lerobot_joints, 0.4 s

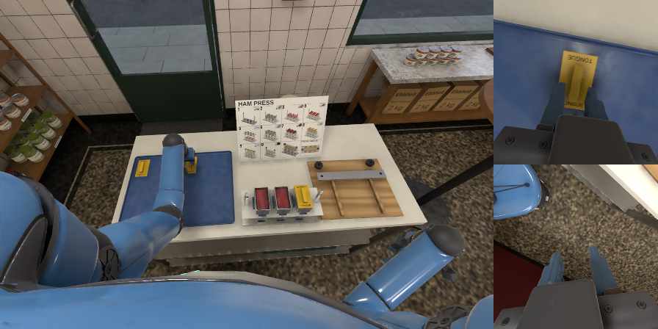R joints 44 -3 113 0 -110 -105, 316 -444 982, 0 0 -100, 87 -49 0, 40. L joints 19 21 69 1 -75 -5, 589 390 915, 25 7 -97, 26 -97 0, 30. Torso joints 831. Base. Camera 99 13 1744, 54 10 -84, 19 -98 0
{"right_j1.pos": 44.0, "right_j2.pos": -3.2, "right_j3.pos": 113.3, "right_j4.pos": 0.0, "right_j5.pos": -109.9, "right_j6.pos": -104.7, "right_grip.pos": 42, "left_j1.pos": 19.4, "left_j2.pos": 20.7, "left_j3.pos": 69.1, "left_j4.pos": 1.3, "left_j5.pos": -74.7, "left_j6.pos": -4.6, "left_grip.pos": 32, "t1.pos": 831.1, "forward.pos": 0.0, "left.pos": 0.0, "turn_left.pos": 0.0}

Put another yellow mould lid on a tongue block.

{"right_j1.pos": 44.0, "right_j2.pos": -3.2, "right_j3.pos": 113.3, "right_j4.pos": 0.0, "right_j5.pos": -109.9, "right_j6.pos": -104.8, "right_grip.pos": 42, "left_j1.pos": 19.3, "left_j2.pos": 22.8, "left_j3.pos": 61.7, "left_j4.pos": 1.3, "left_j5.pos": -69.5, "left_j6.pos": -4.6, "left_grip.pos": 32, "t1.pos": 831.1, "forward.pos": 0.0, "left.pos": 0.0, "turn_left.pos": 0.0}
